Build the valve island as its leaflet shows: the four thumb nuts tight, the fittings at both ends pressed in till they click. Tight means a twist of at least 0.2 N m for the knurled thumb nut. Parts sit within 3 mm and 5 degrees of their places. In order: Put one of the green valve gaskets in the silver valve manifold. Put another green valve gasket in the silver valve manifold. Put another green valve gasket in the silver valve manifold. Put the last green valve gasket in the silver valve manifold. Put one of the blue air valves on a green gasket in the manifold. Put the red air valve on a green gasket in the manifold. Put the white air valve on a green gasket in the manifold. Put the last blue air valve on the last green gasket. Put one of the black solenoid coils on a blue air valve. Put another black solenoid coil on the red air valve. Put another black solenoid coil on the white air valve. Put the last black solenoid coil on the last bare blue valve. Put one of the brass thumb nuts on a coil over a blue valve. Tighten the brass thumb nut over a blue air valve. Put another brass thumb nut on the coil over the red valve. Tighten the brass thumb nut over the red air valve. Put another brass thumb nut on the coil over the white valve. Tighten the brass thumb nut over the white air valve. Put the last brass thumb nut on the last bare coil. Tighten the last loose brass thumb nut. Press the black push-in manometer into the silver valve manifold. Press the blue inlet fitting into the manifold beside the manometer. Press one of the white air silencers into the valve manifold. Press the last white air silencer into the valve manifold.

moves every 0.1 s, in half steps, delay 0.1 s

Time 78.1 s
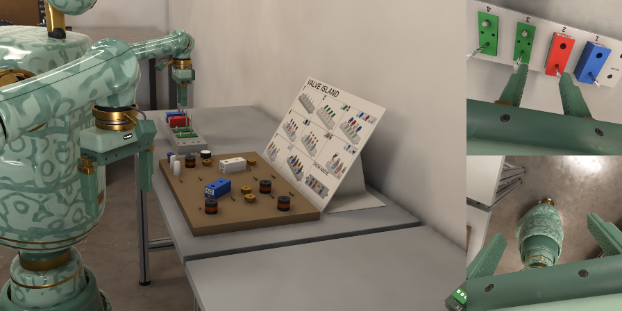C520 R454590431499600500445500416110e405551381 L457606669501600501466499594046e388566655

L554500389500494500500e547486509
L554500389500494500500e556482510
L551502390497494501500
L553504391497494501500
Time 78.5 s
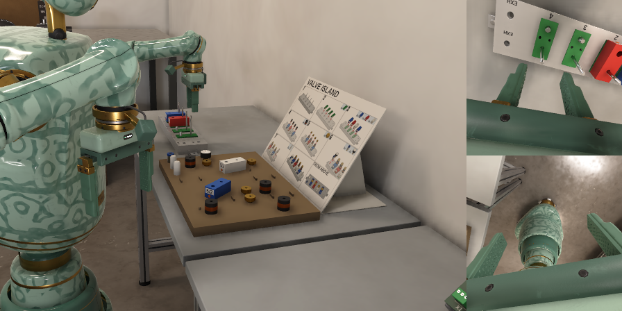C520 R454590431499600500445500416110e405551381 L467606648500600501462499592046e396563657

L554508389498494499500
L554512389498494499500
L553516391498494499500
L553520391498494499500e600478480
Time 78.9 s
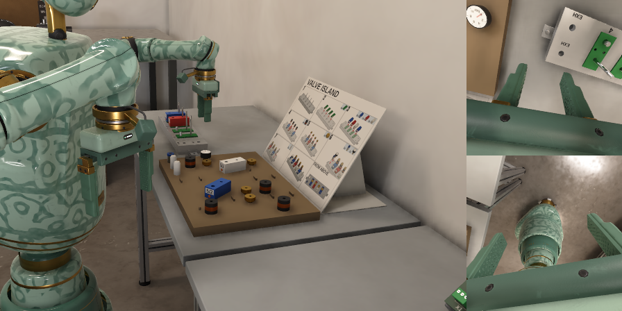C520 R454590431499600500445500416110e405552381 L479608625500600501458499591046e415558657

L553522391498494499500e601476471
L552522393498492499500
L552524393498492499500
L549522396499494497500
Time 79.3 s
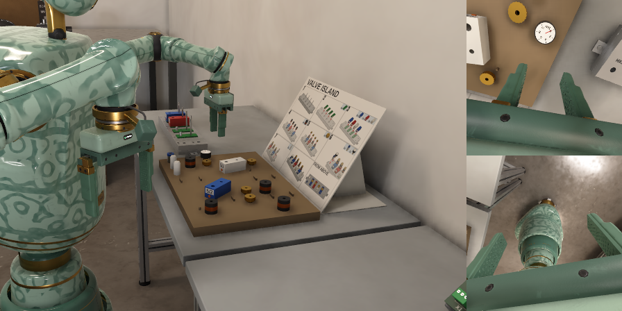C520 R454590431499600500445500416110e405551381 L491612601500600500453499588046e438553650

L547520404498496496500
L538514424497496498500
L524510449498496499500
L513506473
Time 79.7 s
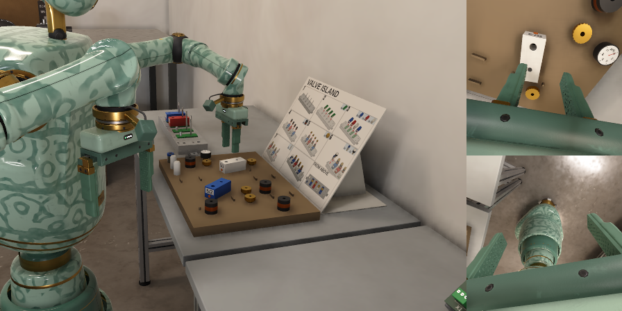C520 R454590431499600500445500416110e405551381 L501617581500600500450500586046e457553637

hold
L501498498
hold
hold
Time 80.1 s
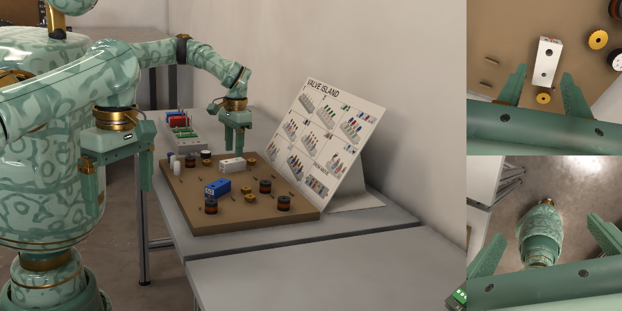C520 R454590431499600500445500416110e405552381 L502618577501600500449501586046e460553635

L501510503
L501524506500498500500
L499536504500496500500
L501540503
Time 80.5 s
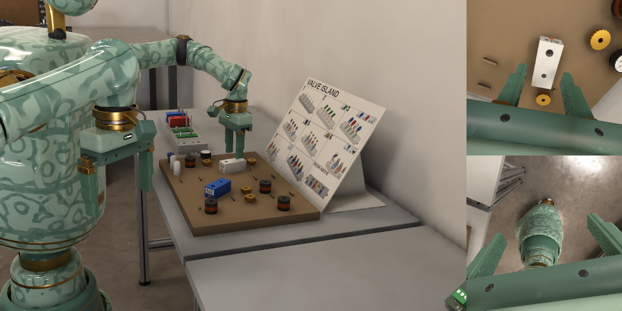C520 R454590431499600500445500416110e405552381 L503621578501600500448501585046e460555635

L499532502
L498520499
L500510500
hold
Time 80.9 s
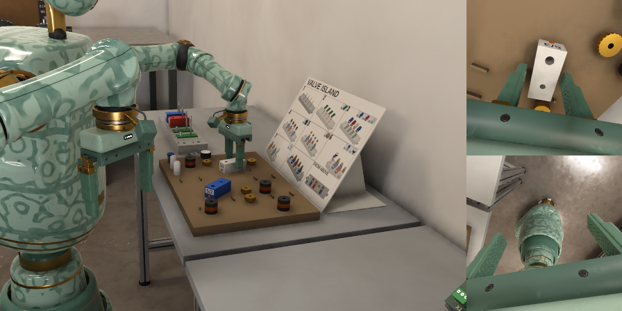C520 R454590431499600500445500416110e405552381 L503628578501600500447500585046e460558634

hold
L500498500500500500460
L500498500500500500460
L497498501500500500460
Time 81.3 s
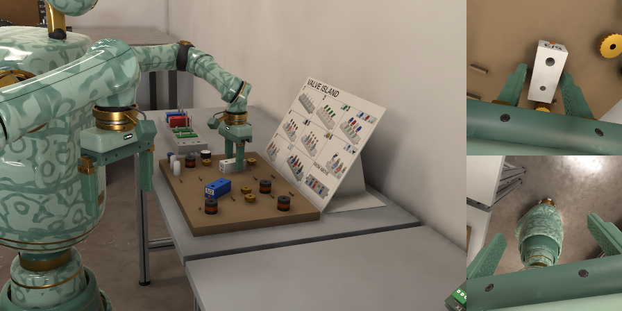C520 R454590431499600500445500416110e405552381 L503628578501600500447500585033e460558634

L497500501500500500490
L500498500500500500490
L500498500500500500490
hold
hold
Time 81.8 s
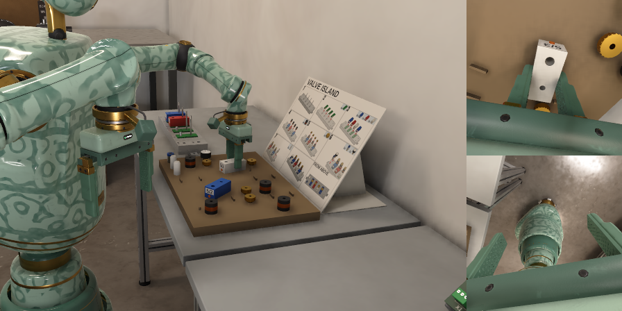C520 R454590431499600500445500416110e405552381 L503628578501600500447500585031e460558634

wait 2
L500484500
L499466502
L493444510
L485428526500502500500
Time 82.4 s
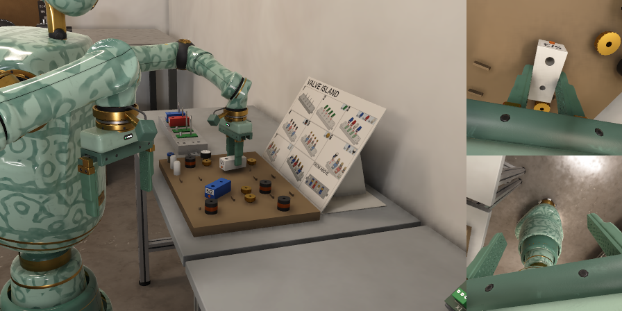C520 R454590431499600500445500416110e405552381 L503623578501600500447501585031e459555636

L469438558500504500500
L452460588500506500500
L444472602500508500500
L443474608501510503500
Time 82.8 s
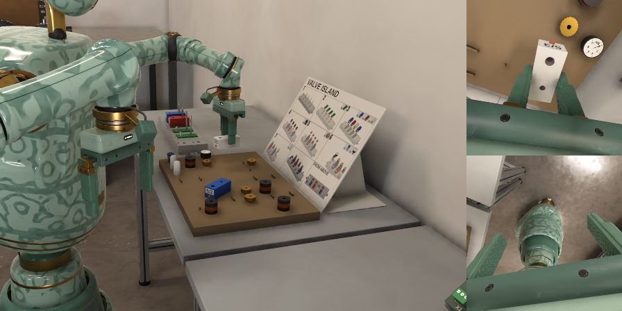C520 R454590431499600501445500416110e405552381 L495611593502600499450502587031e442553648

L442474610502510504500
L442476610502508501500
L442478610502508501500
L442480610502508501500
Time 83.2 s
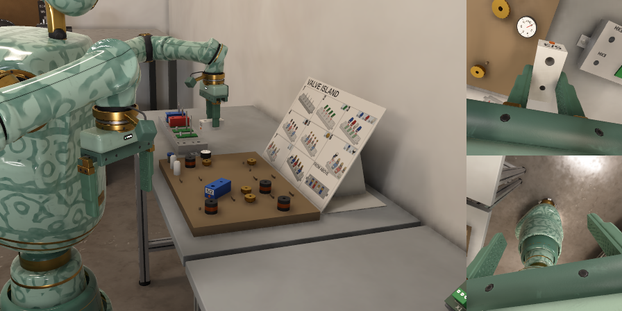C520 R454590431499600501445500416110e405552381 L482606617501600499456501590031e418557656

L442484610502508501500
Re500498500 L441488612502508501500e411530501
L441492612502508501500
L442498610502508501500
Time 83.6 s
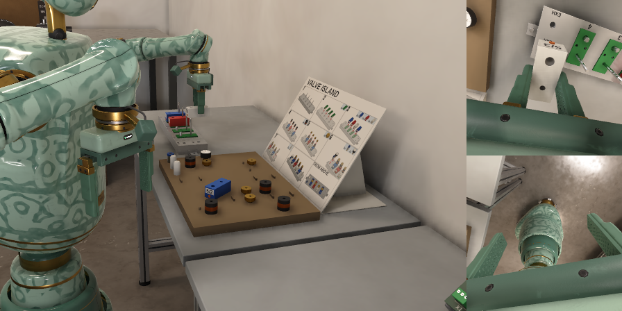C520 R454590431499600501445500416110e405551381 L470603641502600499462501593031e398563657

L445500605502508501500
L451502592502508501500e459522490
L466510562e474522492
L481518533502502501500
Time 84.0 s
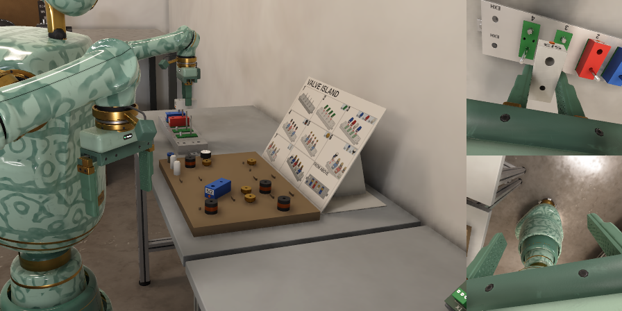C520 R454590431499600500445500416110e405551381 L458603661501600499467501595031e388568655

L493514514
hold
hold
L498498499
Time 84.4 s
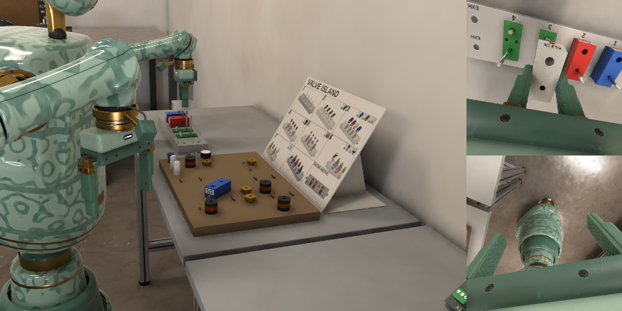C520 R454590431499600500445500416110e405551381 L457606664501600500468500595031e387568655

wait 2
L500502500
L500508500
L500510500
L498510499
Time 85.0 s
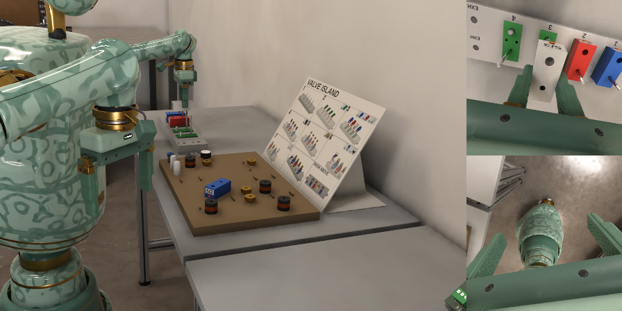C520 R454590431499600500445500416110e405551381 L457607664501600500468500595031e387569655

L498506499
hold
hold
L500514500
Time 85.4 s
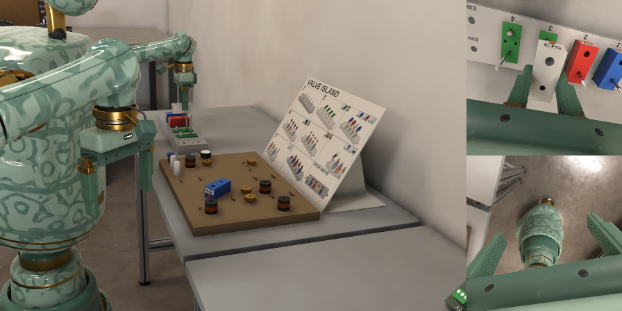C520 R454590431499600500445500416110e405551381 L457608664501600500468500595031e387569654

L500532500
L500548500e496522495
L500556500e494526494
L499548502e496520495
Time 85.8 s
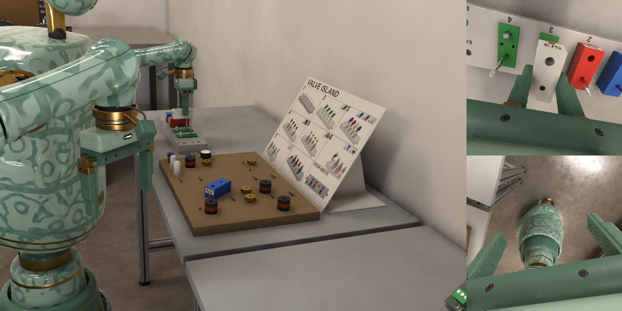C520 R454590431499600500445500416110e405551381 L457617664500600500468500595031e386573654

L498532499e498514496
L498522499
L498518499
L500512500
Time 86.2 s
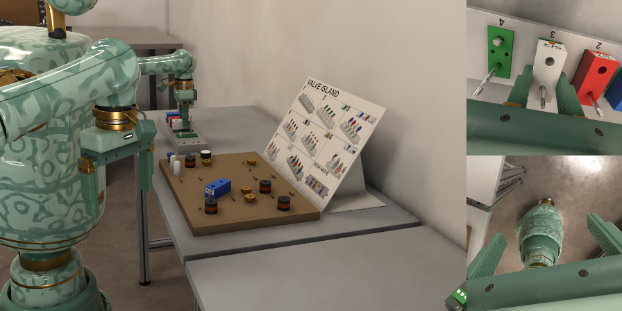C520 R454590431499600500445500416110e405551381 L457624664501600500468500595031e385575653

hold
hold
L497500501500500500512
hold
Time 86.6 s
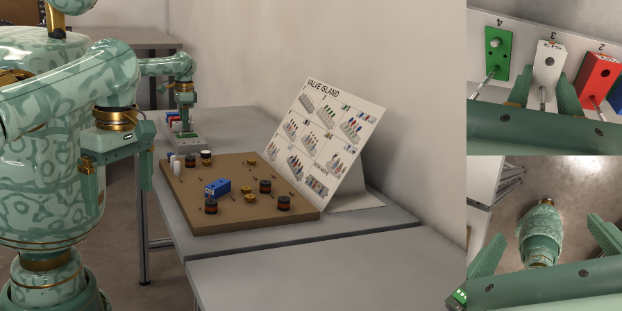C520 R454590431499600500445500416110e405551381 L457625664501600500468500595040e385575653

L500500500
hold
L500496500
L500484500
L498466499
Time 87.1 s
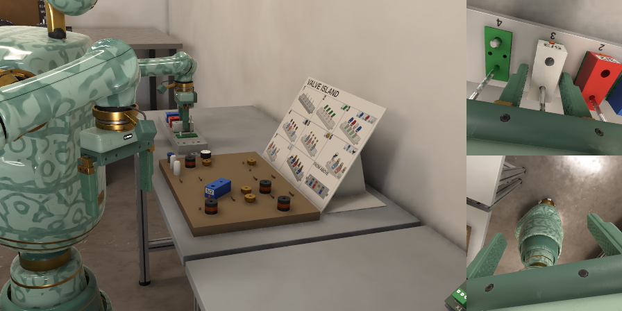C520 R454590431499600500445500416110e405551381 L457625664501600500468500595043e385575653

L498438499
L503418492e512474508
L510428466500496500500
L517452437500490500503
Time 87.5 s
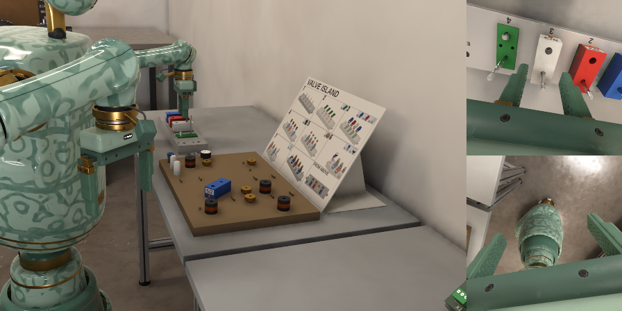C520 R454590431499600500445500416110e405551381 L457613664501600500468500595043e386571654

L525476408499486502500
L531492388499484502500e544476510
L534500379499484502500e556480510
L534504376500484500500e568476509
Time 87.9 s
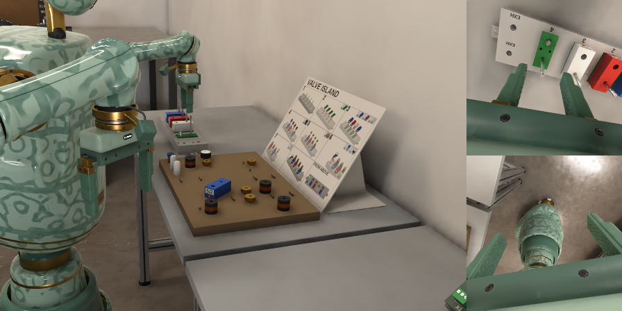C520 R454590431499600500445500416110e405551381 L463606642501600501458500591046e396564657

L533506378498484499500e580472505
L533508378497482501500
L533512378497482501500
L534514376498484499500
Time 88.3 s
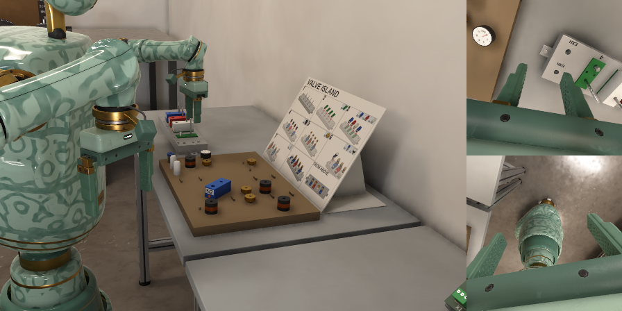C520 R454590431499600500445500416110e405551381 L471608615500600501446499584046e416557657

L533514378498484499500
L533514378498484499500e621472458
L533514378498482499500e621470443
L533514378498482499500
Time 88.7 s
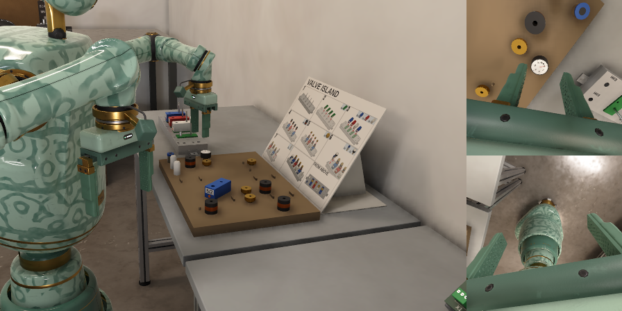C520 R454590431499600500445500416110e405551381 L478611592500600501438499578046e436553650

L533514378497484498500
L533514378497484498500
L533514378498482499500
L533514378498482499500
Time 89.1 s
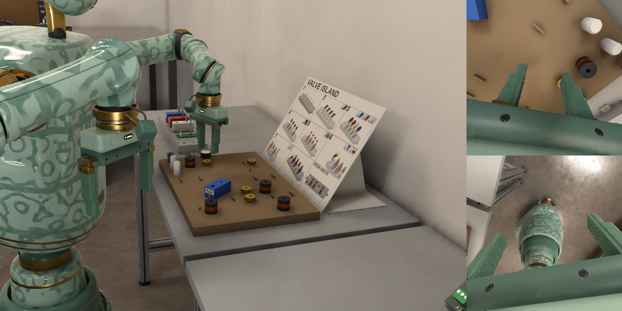C520 R454590431499600500445500416110e405551381 L486614562500600500427500568046e466549627

L532514387498484499500
L527512401498486499500
L520508427497490498500
L513504456497494498500
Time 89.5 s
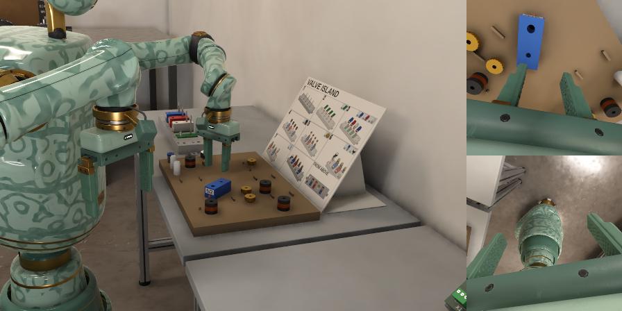C520 R454590431499600500445500416110e405551381 L492617539500600500420499559046e477549607

L506502480
L502500494
hold
hold
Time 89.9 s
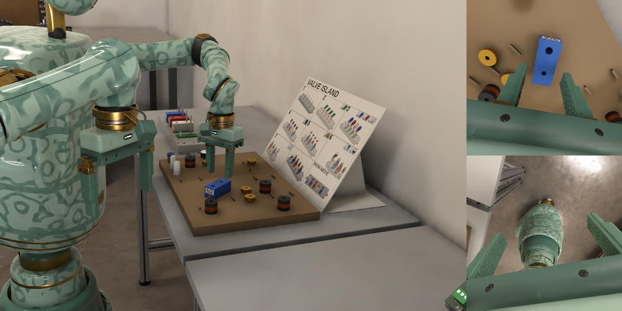C520 R454590431499600500445500416110e405551381 L494618535500600499418501558046e478549604

L498510499500498500500
L497524501500496500500
L497536501
L497542501500498500500
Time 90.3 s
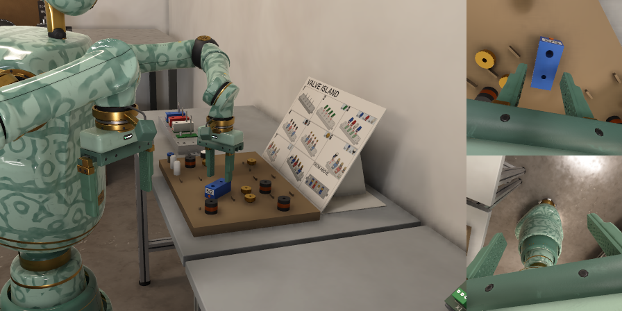C520 R454590431499600500445500416110e405551381 L493623535500600499417501556046e478552604

L499534502
L499522502
L499510502
hold
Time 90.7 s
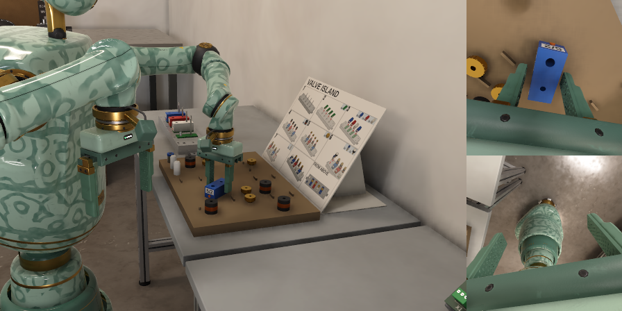C520 R454590431499600500445500416110e405551381 L493628535500600500417500556046e479556604

hold
L500500500500500500460
L500500500500500500460
L498500499500500500469
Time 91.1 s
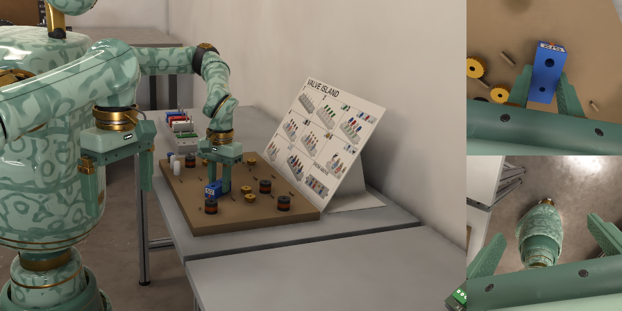C520 R454590431499600500445500416110e405551381 L493628535500600499417500556031e479556604

hold
hold
hold
L500486500
L499468502
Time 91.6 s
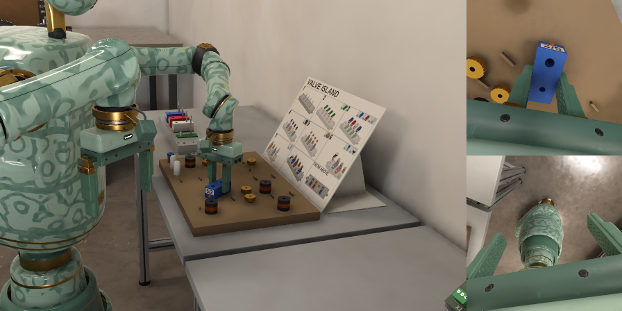C520 R454590431499600500445500416110e405551381 L493627535500600499417500556031e479555604

L496444509
L493432522500502500500
L485444552500508500500
L477462586500516500500
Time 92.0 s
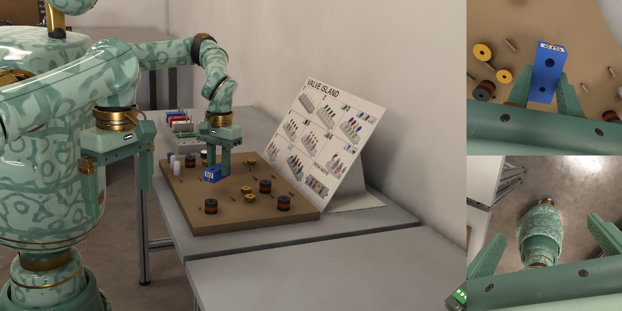C520 R454590430499600501445500416110e405551381 L492615540501600499419501558031e475548611

L473476607502518501500
L468482613502518501500
L467486615502520501500
L469486616502520501500
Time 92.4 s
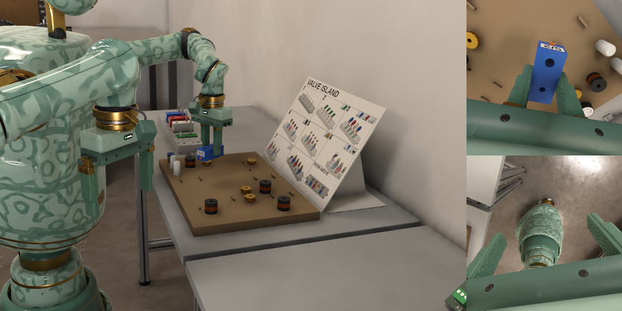C520 R454590431499600501445500416110e405551381 L485611565501600499428502569031e461548633

L469484616502518501500
L467484615502518501500
L467486615502520501500
L469486616502520501500
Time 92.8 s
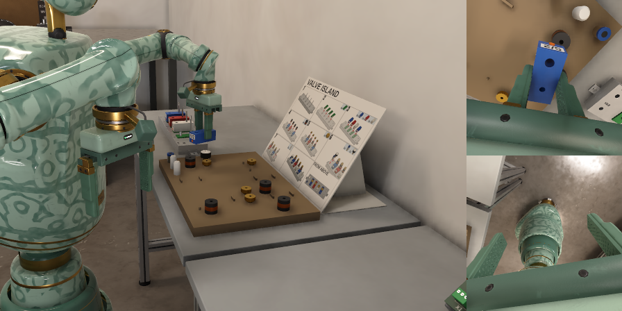C520 R454590431499600501445500416110e405551381 L478608590501600499439502579031e437552650

L469484616502518501500
L469484616503518499500
L469486616503518499500
L468488618502518501500e404528508
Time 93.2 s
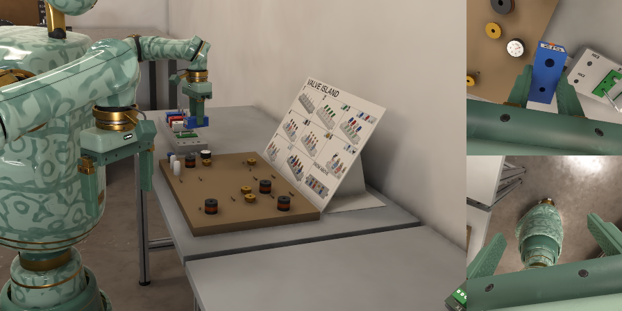C520 R454590431499600501445500416110e405551381 L471604615502600499450501587031e412558657

L468490618502518501500e413530500
L470492614502518501500e428528496
L471496606502518501500e442524493
L473500592502516501500e455524492
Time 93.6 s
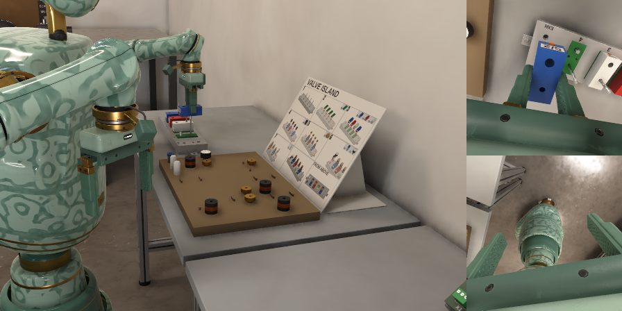C520 R454590431499600501445500416110e405552381 L465603640501600499463501593031e396564657

L481510564502510501500
L491518535503506499500
L496512514
L498502503
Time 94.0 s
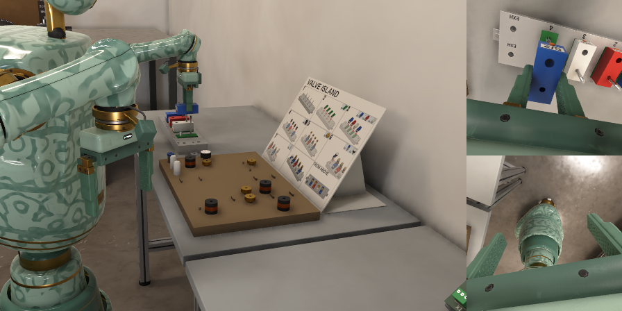C520 R454590431499600500445500416110e405551381 L462606649501600500468501595031e391567656

hold
hold
L500502500
L500506500
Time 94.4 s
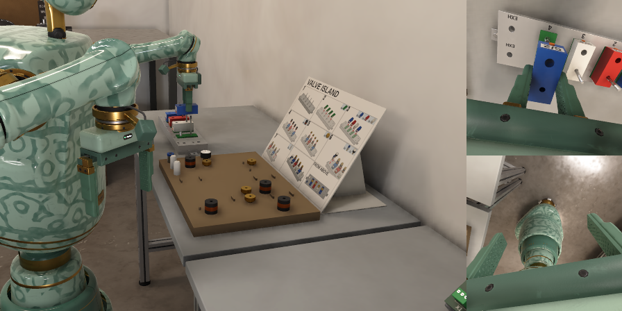C520 R454590431499600500445500416110e405551381 L462606649501600500468500595031e391567656

L500506500502500501500
L500508500
L500508500
L500508500
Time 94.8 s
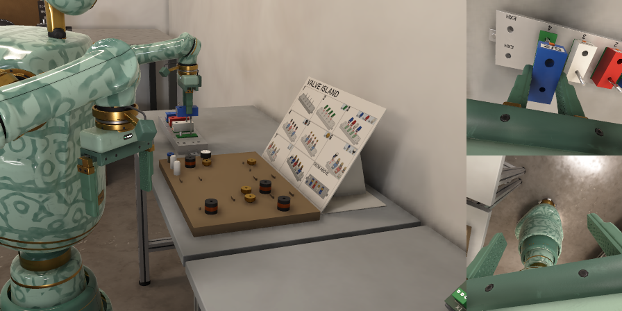C520 R454590431499600500445500416110e405551381 L462608649501600501468499595031e391567656

L498504499
hold
hold
hold
L500514500
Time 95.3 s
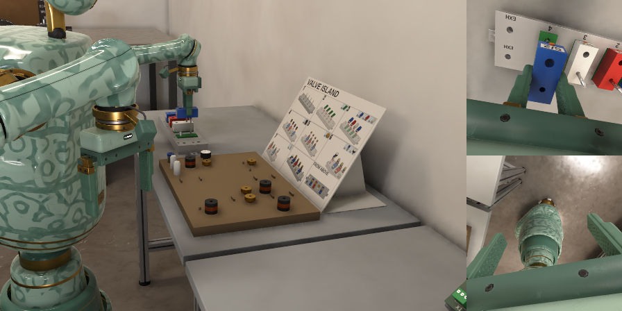C520 R454590431499600500445500416110e405551381 L462609649501600501468499595031e391568656

L500532500
L500548500
L498556499e493520496
L497548501
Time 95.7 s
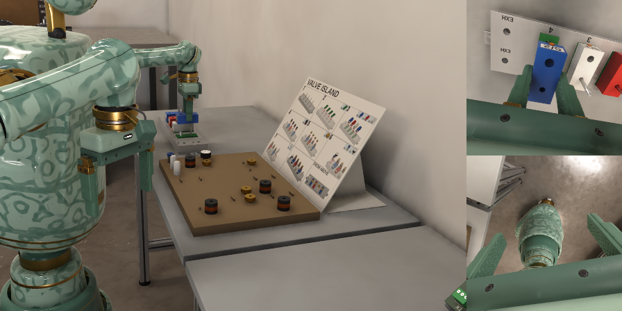C520 R454590431499600500445500416110e405551381 L462617649500600501468499595031e390570655

L500534500
L500524500
L498518499
L498510499
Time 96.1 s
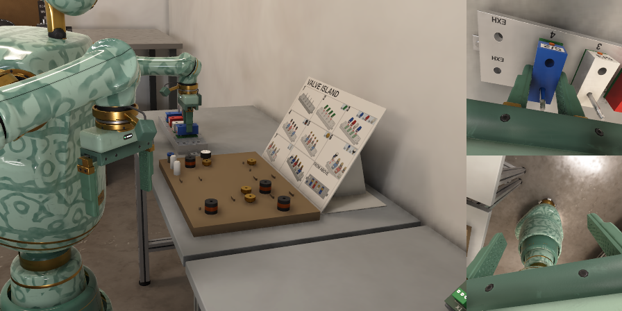C520 R454590431499600500445500416110e405551381 L462625649500600501468499595031e390571655

hold
hold
L500500500500500500512
hold
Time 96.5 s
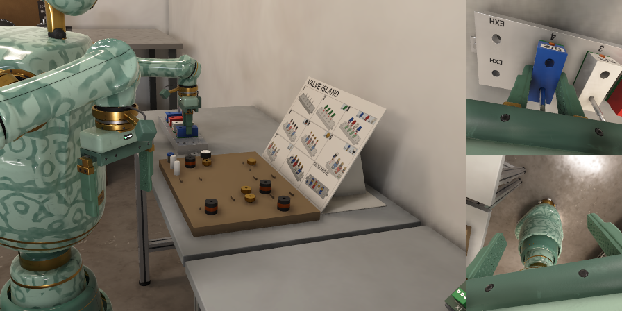C520 R454590431499600500445500416110e405551381 L462625649500600501468499595031e390571655

hold
hold
L500492500
L500476500
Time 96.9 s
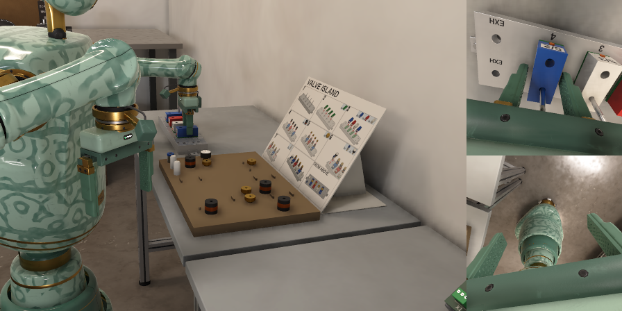C520 R454590431499600500445500416110e405551381 L462625649500600501468499595043e390571655

L498450499e499494502
L499420497e502486504
L502418479e513478506
L506440447e523474508
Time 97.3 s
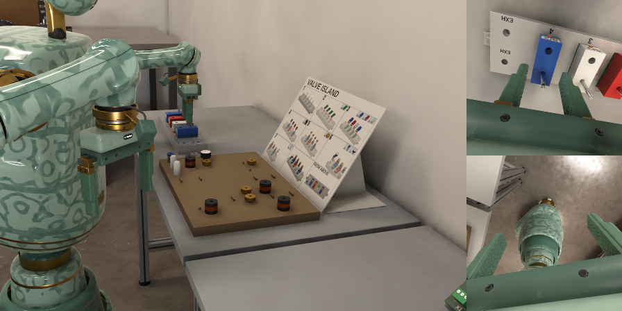C520 R454590431499600500445500416110e405551381 L462612648501600501468500595043e390570655

L511468414500500500503e536478507
L514492387
L515510376497500501500
L514520373
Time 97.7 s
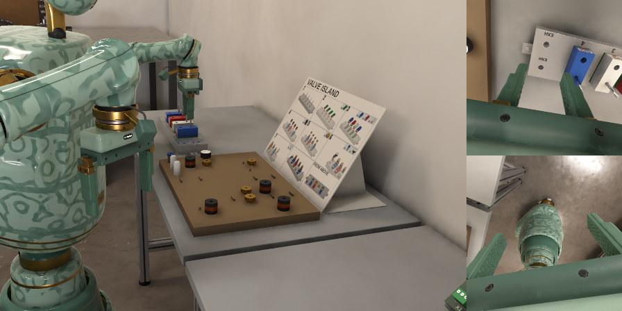C520 R454590431499600500445500416110e405551381 L465608624501600501468499595046e401562657

L516526374
L516530374
L514532377
L512530383e622472463
